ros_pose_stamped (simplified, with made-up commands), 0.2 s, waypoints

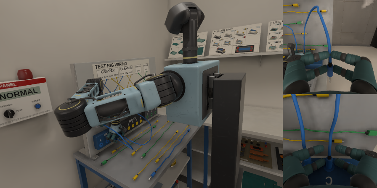R 543 52 68, 11 0 -99, -3 100 0, 21, tips 19 -19 109, 19 19 109, -19 19 109, -19 -19 109. L 443 223 269, 0 0 -100, 0 100 0, 0, tips 19 8 109, 19 -8 107, -19 -11 107, -19 13 107. Base. Camera -188 670 602, 60 -77 -23, -80 -60 -8
right_pose: {position: {x: 0.5426, y: 0.0518, z: 0.0676}, orientation: {x: -0.014, y: 0.998, z: 0.000, w: 0.057}}
right_gripper: {position: 0.0214}
right_thumb: {thumb_x: 0.0186, thumb_y: -0.0189, thumb_z: 0.1091}
right_index: {index_x: 0.0186, index_y: 0.0187, index_z: 0.1088}
right_middle: {middle_x: -0.0186, middle_y: 0.0186, middle_z: 0.1091}
right_ring: {ring_x: -0.0186, ring_y: -0.0185, ring_z: 0.1090}
left_pose: {position: {x: 0.4432, y: 0.2229, z: 0.2689}, orientation: {x: -0.002, y: 1.000, z: -0.001, w: 0.002}}
left_gripper: {position: 0.0002}
left_thumb: {thumb_x: 0.0186, thumb_y: 0.0083, thumb_z: 0.1085}
left_index: {index_x: 0.0186, index_y: -0.0082, index_z: 0.1070}
left_middle: {middle_x: -0.0186, middle_y: -0.0111, middle_z: 0.1071}
left_ring: {ring_x: -0.0186, ring_y: 0.0126, ring_z: 0.1072}
base: {forward: 0.0000, left: 0.0000, turn_left: 0.000}

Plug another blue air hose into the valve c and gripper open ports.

right_pose: {position: {x: 0.5230, y: 0.0515, z: 0.0874}, orientation: {x: -0.014, y: 0.998, z: 0.000, w: 0.053}}
right_gripper: {position: 0.0201}
right_thumb: {thumb_x: 0.0186, thumb_y: -0.0177, thumb_z: 0.1088}
right_index: {index_x: 0.0186, index_y: 0.0191, index_z: 0.1088}
right_middle: {middle_x: -0.0186, middle_y: 0.0186, middle_z: 0.1096}
right_ring: {ring_x: -0.0186, ring_y: -0.0183, ring_z: 0.1094}
left_pose: {position: {x: 0.4424, y: 0.2227, z: 0.2694}, orientation: {x: -0.002, y: 1.000, z: 0.000, w: 0.002}}
left_thumb: {thumb_x: 0.0186, thumb_y: -0.0058, thumb_z: 0.0962}
left_index: {index_x: 0.0186, index_y: 0.0103, index_z: 0.0902}
left_middle: {middle_x: -0.0186, middle_y: 0.0074, middle_z: 0.0899}
left_ring: {ring_x: -0.0186, ring_y: -0.0066, ring_z: 0.0898}
